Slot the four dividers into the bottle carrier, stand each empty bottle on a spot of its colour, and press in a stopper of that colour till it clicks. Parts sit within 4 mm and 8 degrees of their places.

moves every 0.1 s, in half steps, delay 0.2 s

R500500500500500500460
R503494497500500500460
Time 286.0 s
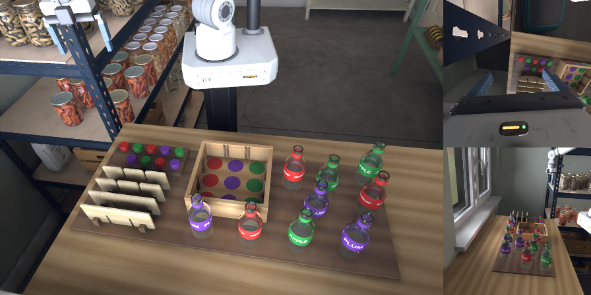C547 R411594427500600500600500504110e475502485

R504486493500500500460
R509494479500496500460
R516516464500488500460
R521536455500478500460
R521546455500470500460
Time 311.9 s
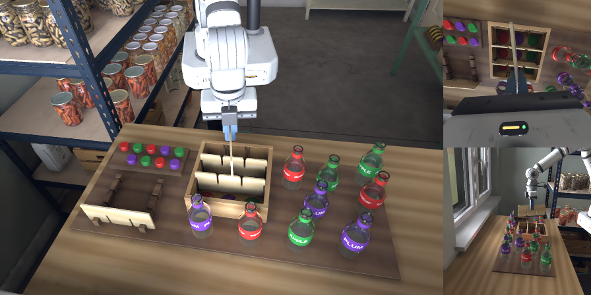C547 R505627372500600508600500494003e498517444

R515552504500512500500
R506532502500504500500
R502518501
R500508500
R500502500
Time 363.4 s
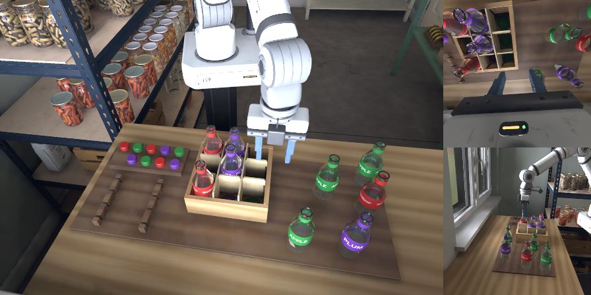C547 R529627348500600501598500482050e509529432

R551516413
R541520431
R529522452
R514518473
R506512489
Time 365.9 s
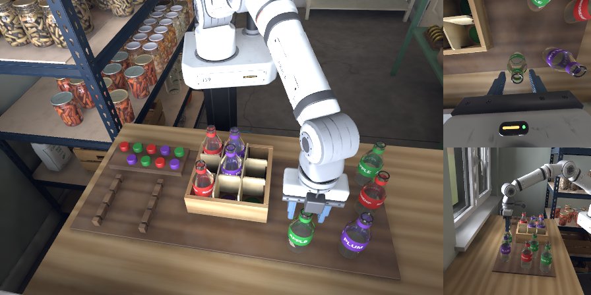C547 R540643329500600500598500483050e517556414

R499500502500500500460
R499500502500500500467
hold
hold
R500498500
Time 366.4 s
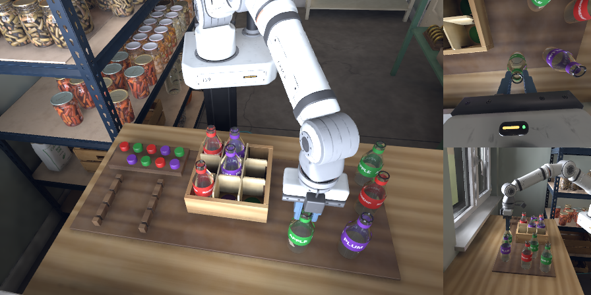C547 R540643329500600500598500483024e517556414

R500486500
R499470502
R494440508
R487416515
R472406531
R455412549
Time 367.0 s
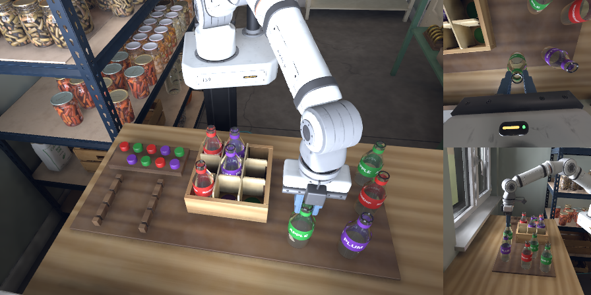C547 R539632331500600500598500483024e516550417

R439424561
R432438571
R429456574
R432468574
R443486560
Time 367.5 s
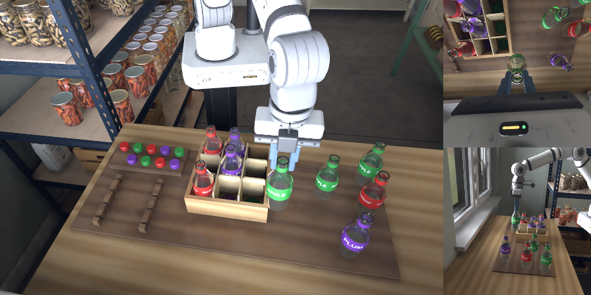C547 R524615346500600500598500483024e506527433

R460500542
R479510522
R494510508
R499504502
hold
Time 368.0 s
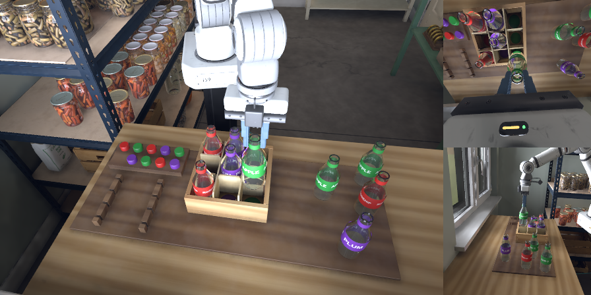C547 R515615356500600500598500483024e502520441

hold
hold
R500508500
R500522500
R500540500500502500500
R500554500
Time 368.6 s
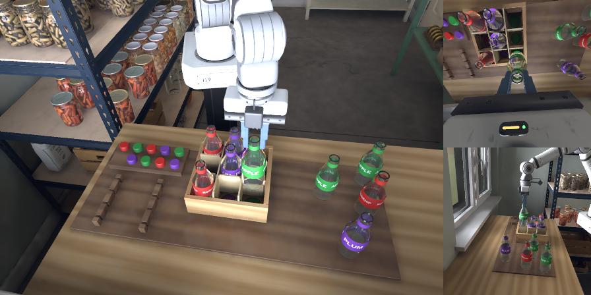C547 R514617356500600500598500483024e502521440

R502570501
R502576501
R502568501
R499554502
R499536502
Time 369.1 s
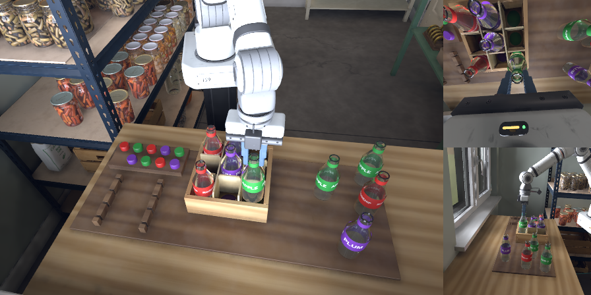C547 R515635356500600500598500482024e503526434

R500522500
hold
hold
hold
R500500500500500500526
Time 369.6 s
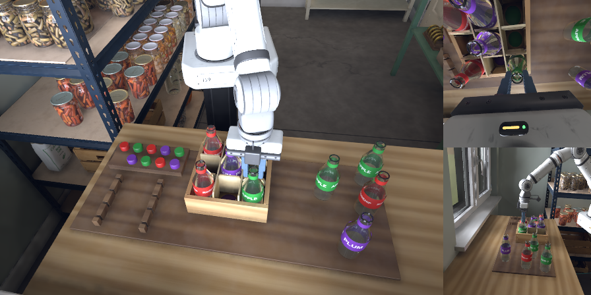C547 R515640356500600500598500482024e503528431

hold
hold
hold
hold
hold
hold
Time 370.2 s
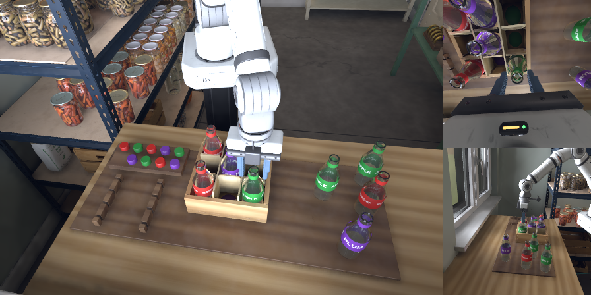C547 R515640356500600500598500482050e503528431

hold
R500494500
R500482500
R500462500
R502438501
R515424504
R535424508
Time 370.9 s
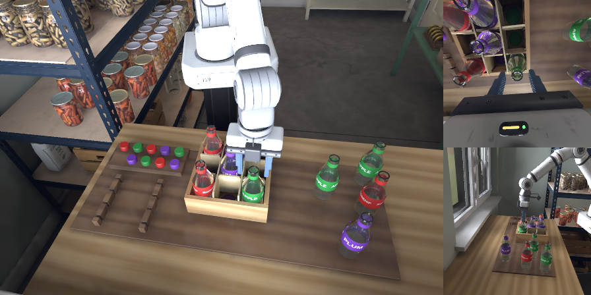C547 R515635356500600500598500482050e503526434

R560442513
R583466516
R596490519
R600508520500498500500
R600518520
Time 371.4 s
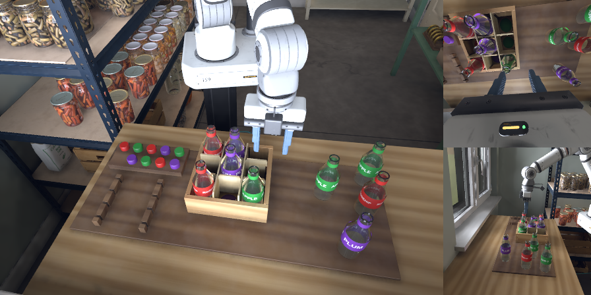C547 R529620359500600500598500482050e510522440

R600524520
R596530519
R588536518
R571534514
R546530510
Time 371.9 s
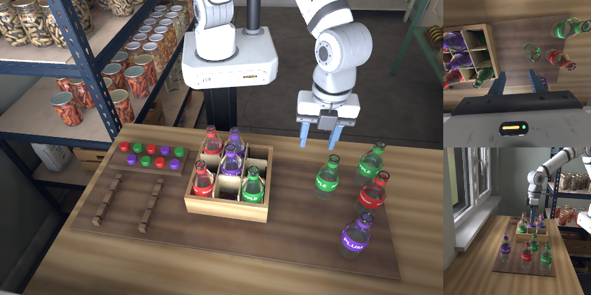C547 R555626364499600500598501483050e522527439

R525522505
R512514502
R504508501
R500504500
hold
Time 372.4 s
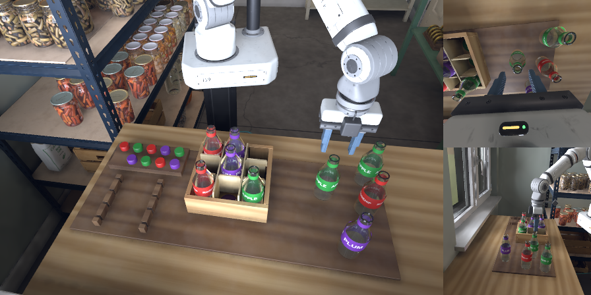C547 R564632365500600500598500483050e526530438

hold
hold
R500508500
R500520500
R500536500
R500542500
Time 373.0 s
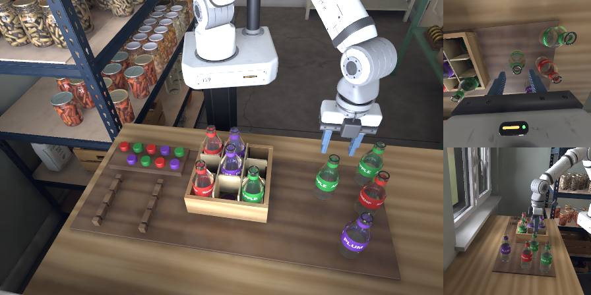C547 R564635365500600500598500483050e527531437

R500538500
R500528500
R499514502
hold
hold
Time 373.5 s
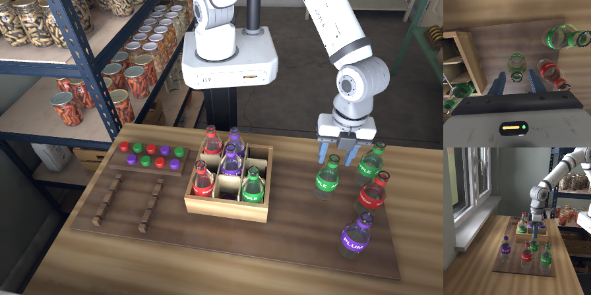C547 R564643365500600500598500483050e528534434

hold
R500500500500500500460
R500500500500500500460
R500500500500500500460
R500498500500500500460
hold
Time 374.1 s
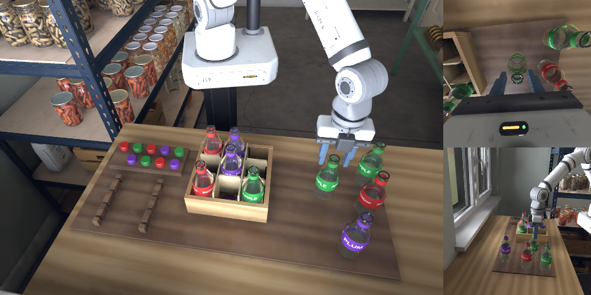C547 R564643365500600500598500483036e528534434

hold
hold
R500486500
R497472500
R482452509
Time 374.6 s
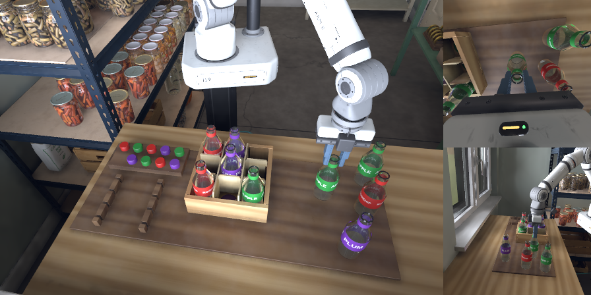C547 R564643365500600500598500483024e528534434

R464436519
R443430531
R428434537
R419440542
R416444542
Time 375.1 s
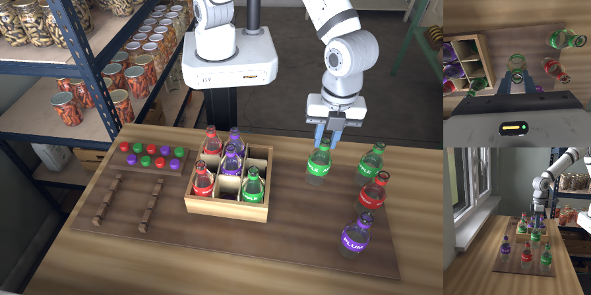C547 R553628371500600500599500483024e519522444

R415446544
R415446544
R418448544
R423452540
R435468532
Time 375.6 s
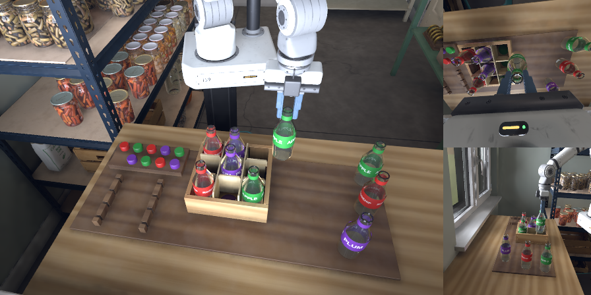C547 R529613383500600500598500483024e506510459

R453486523
R474500512
R491504505
R497504500
hold
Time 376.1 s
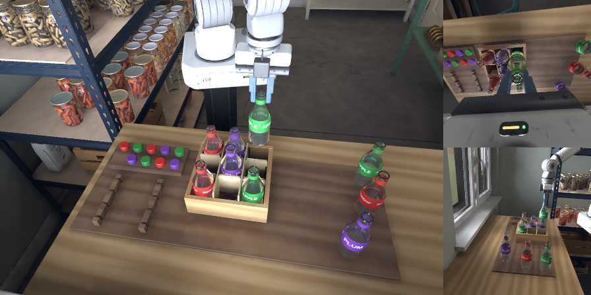C547 R520610388500600500598500483024e501506466

hold
hold
R502512501
R502528501
R500550500
R500564500
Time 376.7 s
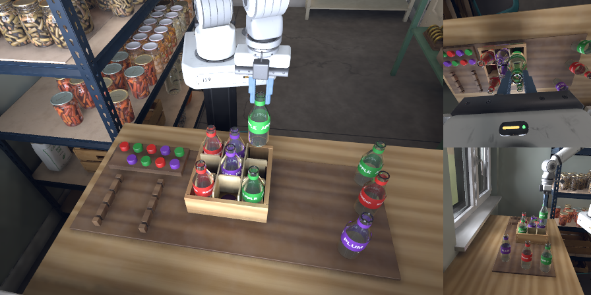C547 R520614388500600500598500483024e501507465

R500576500
R502580501
R500576500
R499568502
R499546502
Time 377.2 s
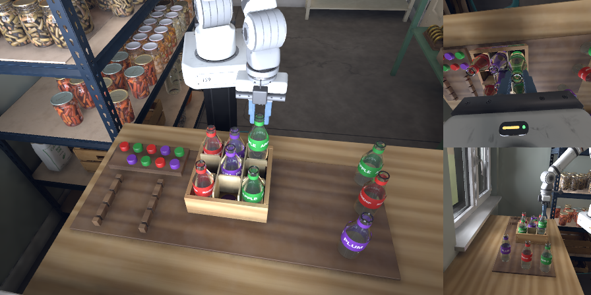C547 R521631388500600500598500483024e504512454

R500528503
R500510500
R500502500
hold
hold
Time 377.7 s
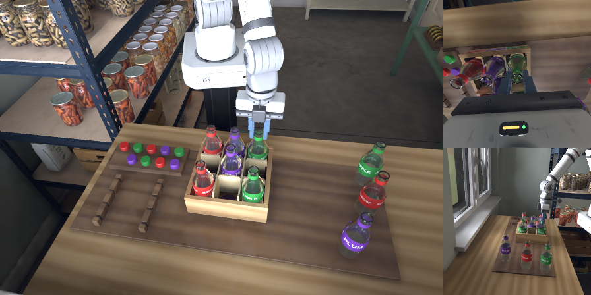C547 R520640388500600500598500483024e505514450

R500500500500502500526
hold
R500500500500500500500
hold
hold
hold
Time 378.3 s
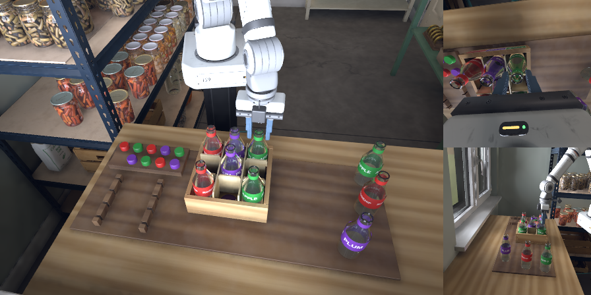C547 R520640388500600500598500482046e505514450

R500494500
R500482500
R501460498
R503438497
R514430483497500500500
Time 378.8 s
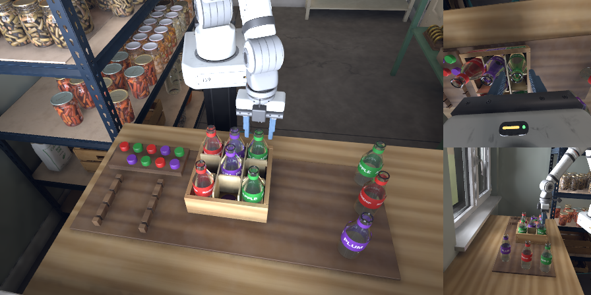C547 R521637388500600500598500482050e505513452

R530438460494500501500
R548456438492500501500
R561478423490500502500
R566494417487500503500
R568506414487500503500
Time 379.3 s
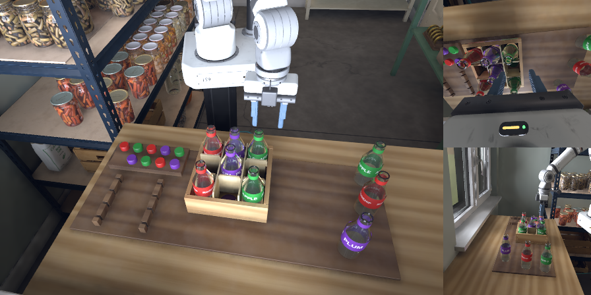C547 R530623376499600494598500482050e508513453

R567510415486500501500
R567512415486500501500
R567512412486500501500
R568512414486500501500
R568512414486500501500
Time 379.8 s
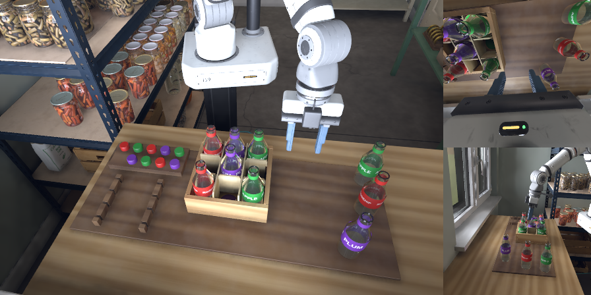C547 R547625353496599483598500482050e518525439

R567512415486500501500
R564514415489500501500
R562516419489500501500
R552520434489500501500
R536522457
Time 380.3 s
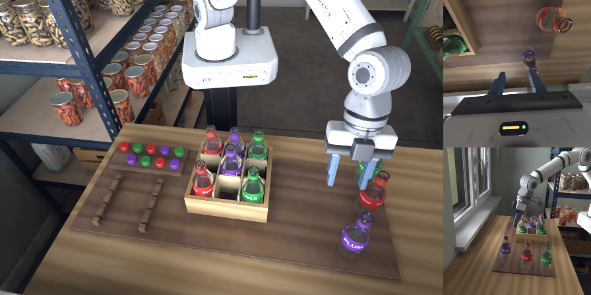C547 R563628333495597474598500482050e529544426

R519518477
R507512488
R503506497
hold
R500500500
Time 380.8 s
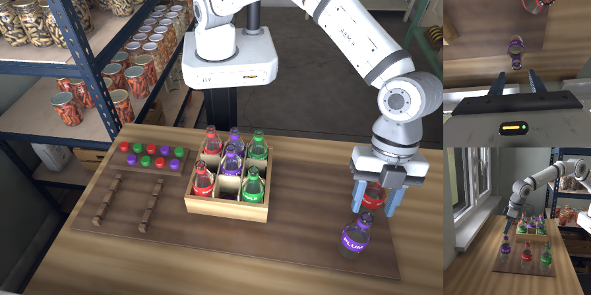C547 R569633324494595470598500482050e533553422

hold
hold
R499508502
R499520502500498500500
R498536499
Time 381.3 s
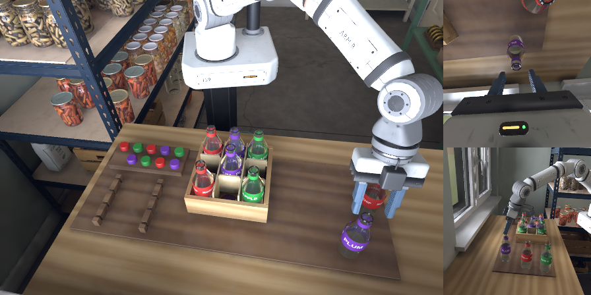C547 R569633324494595470598500482050e533553422

R498544499
R500538500
R500526500
R500512500
R499504502
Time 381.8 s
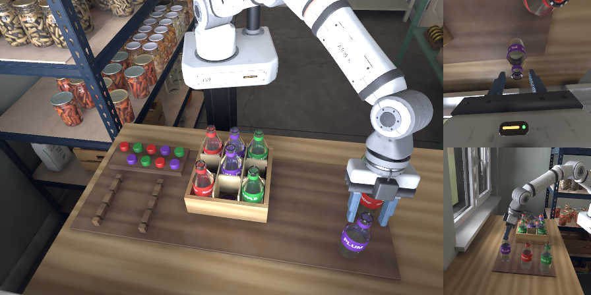C547 R569642324495595470598500483050e533557420

hold
hold
R500500500500500500460
R500500500500500500460
R500498500500500500460
